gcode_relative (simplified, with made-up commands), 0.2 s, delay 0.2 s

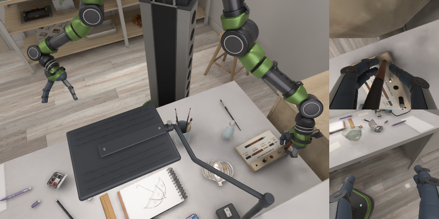R 380 -369 94, 66 35 -67, 45 -89 -3, 126, tips 0 -75 146, 12 74 147, -12 74 147. L 226 667 46, -12 -5 -99, 93 36 -13, 21, tips 0 19 145, 12 -19 147, -12 -19 146. Base. Camera 829 384 922, -55 -25 -80, -38 93 -3

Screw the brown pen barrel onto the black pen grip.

T2 G91 G1 X-0.2 Y0.0 Z-0.3 A0.0 B0.0 C0.0 S14.8
T2 M100 (thumb) 0.0 -4.4 0.2
T2 M100 (index) 0.0 6.0 -0.2
T2 M100 (middle) 0.0 4.1 0.0
